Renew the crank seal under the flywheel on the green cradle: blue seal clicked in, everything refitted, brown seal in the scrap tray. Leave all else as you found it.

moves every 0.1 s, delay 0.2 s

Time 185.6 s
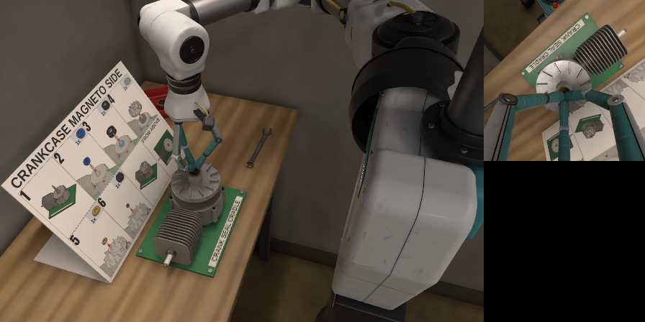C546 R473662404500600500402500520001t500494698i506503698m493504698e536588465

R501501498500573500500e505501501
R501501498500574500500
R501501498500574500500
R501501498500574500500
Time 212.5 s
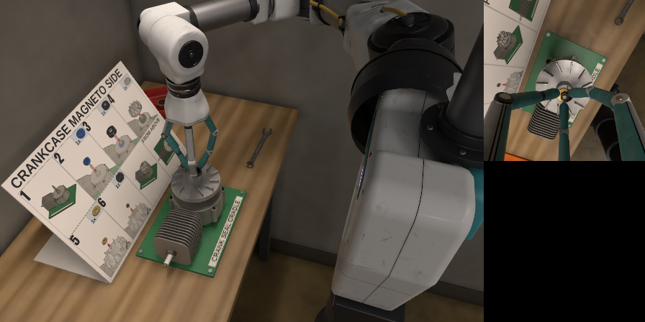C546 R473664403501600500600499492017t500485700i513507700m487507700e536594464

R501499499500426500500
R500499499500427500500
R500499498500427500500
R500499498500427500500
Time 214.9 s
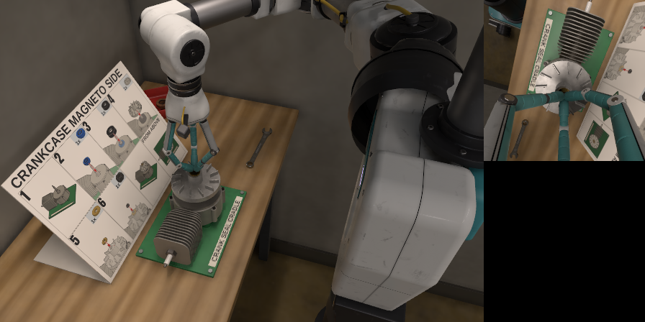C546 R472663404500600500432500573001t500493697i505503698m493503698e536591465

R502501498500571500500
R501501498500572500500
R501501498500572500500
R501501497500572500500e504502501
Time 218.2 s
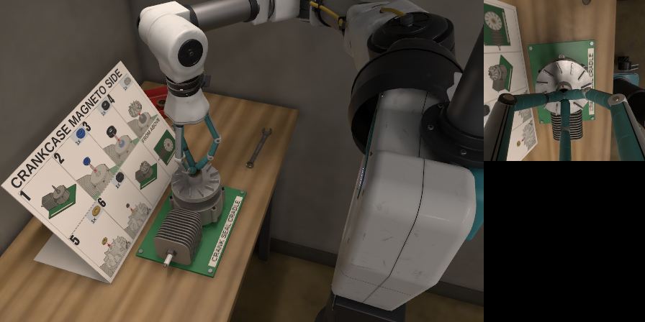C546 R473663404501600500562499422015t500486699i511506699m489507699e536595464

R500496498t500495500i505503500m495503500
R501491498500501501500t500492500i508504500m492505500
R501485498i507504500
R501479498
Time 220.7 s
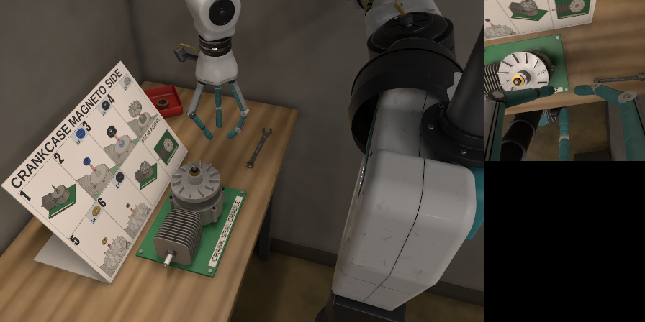C546 R488654425499600500569500572036t500476700i521512700m479512700e564585467

R515499519500451500500
R514500519500451500500
R514501518500451500500
R513501516501451500500
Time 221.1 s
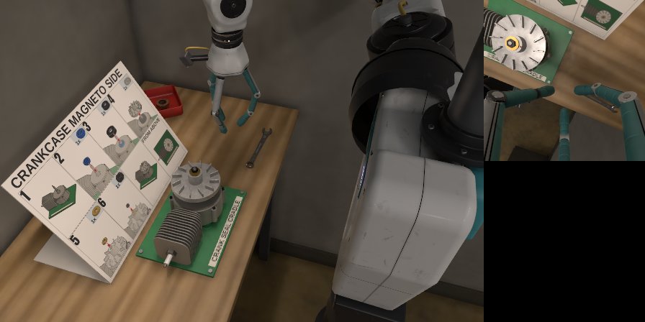C546 R493654432499600500518500598036t500476700i521512700m479512700e574582466

R512502515501451500500
R511503514501451500500
R510504513500451500500
R510505512500451500500
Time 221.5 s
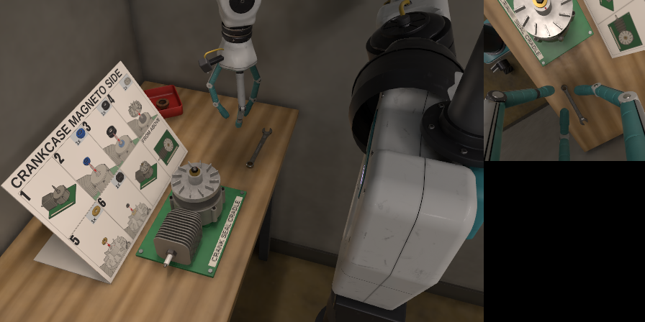C546 R497656438499600500460499592036t500476700i521512700m479512700e581579465

R509505511500451500500
R509507510501452500500
R511513513501458500500e516496495
R513522517501467500500e517496495
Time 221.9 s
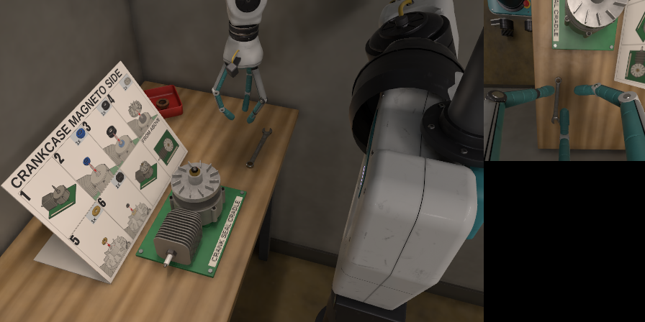C546 R500658442499600500417499555036t500476700i521512700m479512700e585577463

R515537518500479500500e515498495
R514549517
R510558511
R506558506
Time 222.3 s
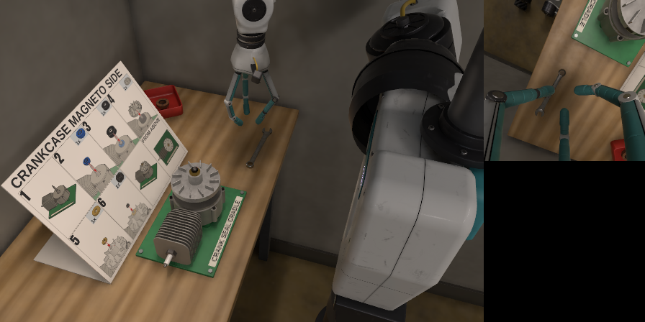C546 R504672449499600499406499534036t500476700i521512700m479512700e589576462

R503551501
R501541499
R501525498
hold
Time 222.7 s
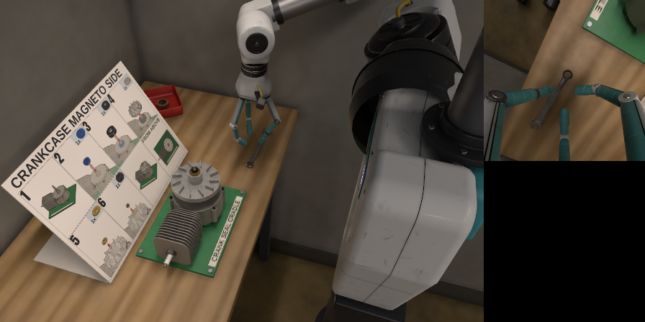C546 R505688450499600499406500534036t500476700i521512700m479512700e586579463

hold
hold
hold
R499508500500501500500
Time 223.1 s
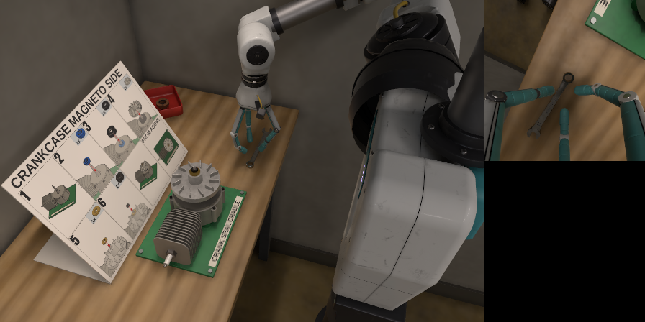C546 R505691450499600500406499534036t500476700i521512700m479512700e585580463

R499517501
R499523501500501500500
R500523499
R501519498
R501513498
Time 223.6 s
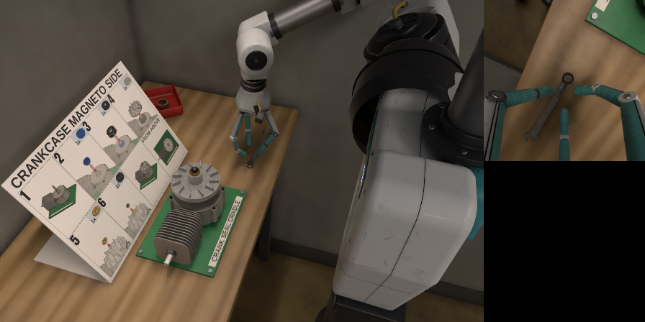C546 R505698450499600499406500535036t500476700i521512700m479512700e582583464

R500507499
R500503499
hold
hold
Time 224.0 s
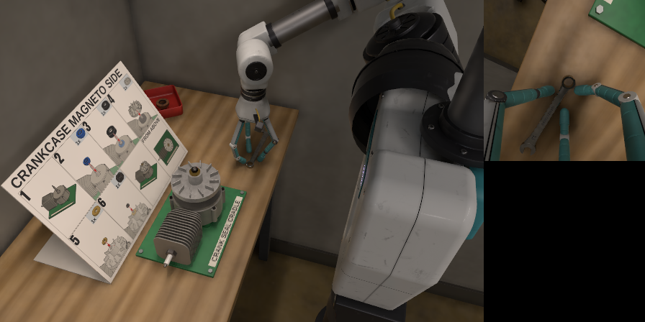C546 R505702450499600499406499535036t500476700i521512700m479512700e581584464

Rt500506500i495497500m504497500
hold
Ri495497500m505497500
Rt500506500i495497500m505498500
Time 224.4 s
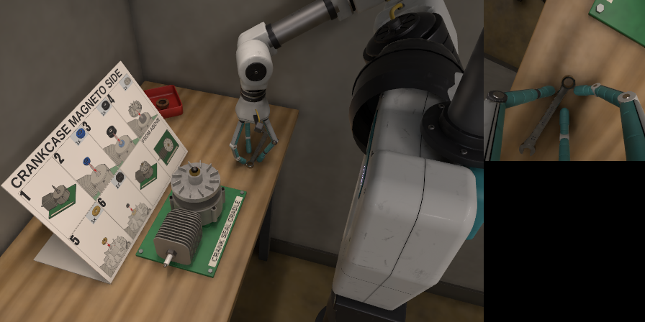C546 R505702450499600500406499535027t500481700i517510700m482510700e581584464

Ri495497500m505498500
Rt500506500i495497500m505497500
Rt500500499i495497500m504497500
R500500499i495496499m504497500
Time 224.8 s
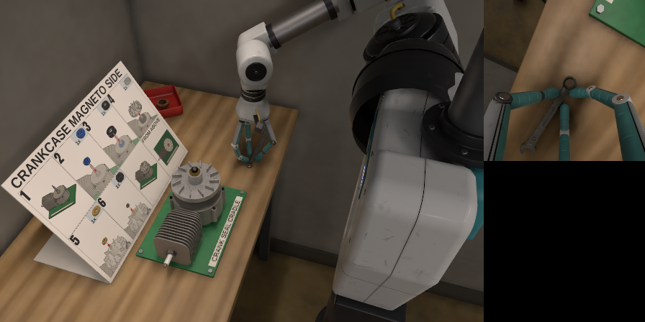C546 R505702450499600499406500535018t500484700i512508700m487508700e581584464

Ri495496499m505497500
Ri495496500m505497500
Rt500500501i495497500m505497500
Ri495497500m505497500
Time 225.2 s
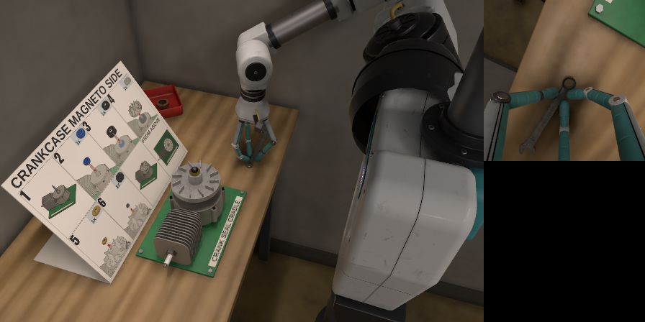C546 R504702450499600500406499535012t500482699i508505700m492505700e581584464

Rt500501500i498498499m502499499
Rt500508497i491494496m509494496
hold
Rt500509497i490493496m510494496
Rt500508498
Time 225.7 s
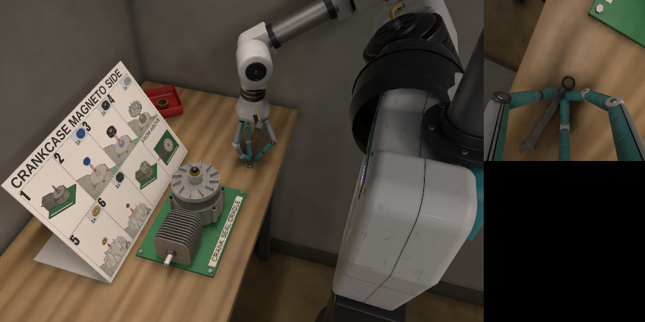C546 R505702450499600500406499535007t500483699i505504699m495504699e581584464

hold
hold
hold
hold
R501499499
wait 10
Rt500507498i490494496m510494496
Rt500508498i489493495m512493495
Rt500509497i487492494m513493494
Rt500509497i486492493m514492493
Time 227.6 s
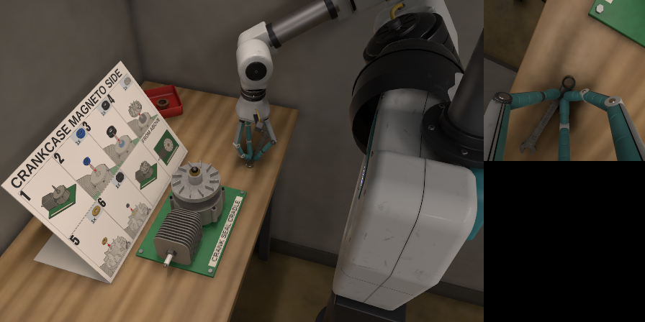C546 R505701450499600499406499535004t500486698i504503699m496503699e581584464

Rt500509498i485491493m515491493
Rt500510497i483490492m517490492
Rt500511496i482489491m518489491
Rt500512496i481488490m519489490
Rt500513496i479488490m521488490
Rt500514495i478487489m522487489
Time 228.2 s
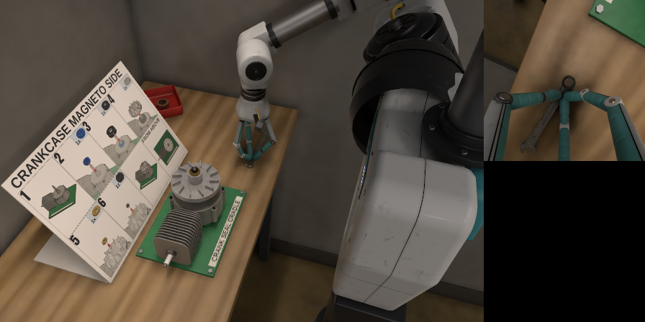C546 R505701450499600499406499535001t500488697i503503699m496503699e581584464

Rt500515495i477486488m523486488
Rt500516494i476485487m524486487
Rt500518494i475485486m526485486
Rt500519493i473484485m527484485
Ri472483484m528483484
Rt500520492i471482483m529483483
Rt500522491i470482482m531482482
Ri469481481m532481481
Rt500523490i468480480m533480480
Rt500524490i466480479m534480479
Rt500525489i465479478m535479478
Rt500526489i464478477m536478477
Rt500527488i463478476m537478476
Rt500528488i462477475m538477475
Rt500529487i461476474m540476474
Rt500530486i460476473m541476473
Rt500531486i459475472m542475472
Ri458475471m542475471
hold
R500499498
R500492498
R500483498
R500468499
